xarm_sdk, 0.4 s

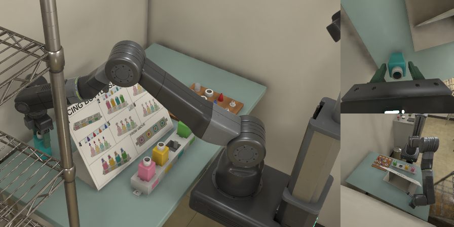R 715 207 81, 0 0 -100, -95 31 0, 62. Base. Camera -210 1024 1242, 35 -67 -65, -86 -51 6
arm.set_servo_cartesian([715.0, 207.0, 81.4, 179.9, 0.0, -107.8])
arm.set_gripper_position(477)
base.move(0.0, 0.0, 0.0)

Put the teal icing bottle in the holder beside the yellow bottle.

arm.set_servo_cartesian([714.7, 207.3, 72.7, 180.0, 0.1, -107.8])
base.move(-0.1, 0.1, 0.0)
